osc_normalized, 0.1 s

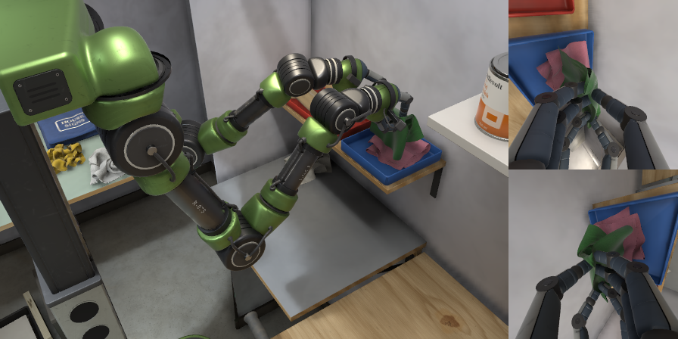R 678 -217 1342, 70 13 -70, -71 15 -69, 0, tips 0 -9 144, 12 9 146, -12 7 148. L 686 -144 1341, 64 -34 -69, 72 -5 69, 0, tips 0 6 145, 12 -12 146, -12 -7 149. Base. Camera -50 -884 1997, 35 68 -64, 86 -50 -7

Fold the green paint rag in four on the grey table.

[-0.089, 0.013, 0.007, 0.014, 0.080, -0.002, 1.00, 0.000, 0.009, -0.009, 0.000, -0.006, -0.006, 0.000, -0.009, -0.006, -0.091, 0.014, 0.004, 0.014, 0.081, 0.001, 1.00, 0.000, -0.010, -0.006, 0.000, 0.014, -0.007, 0.000, 0.010, -0.006, 0.000, 0.000, 0.000]
